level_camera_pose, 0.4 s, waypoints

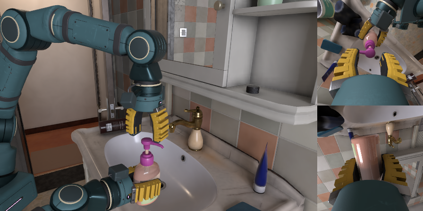R -28 352 467, 75 15 65, -66 1 76, 48. L -27 221 467, -1 100 0, -86 -1 51, 48. Camera 481, 0 31 95, 100 0 0
R493588367575515565434501576048 L493555367499600500414499551048

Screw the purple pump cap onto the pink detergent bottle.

R493588367575515565435500576039 L493555367499600500405499467047
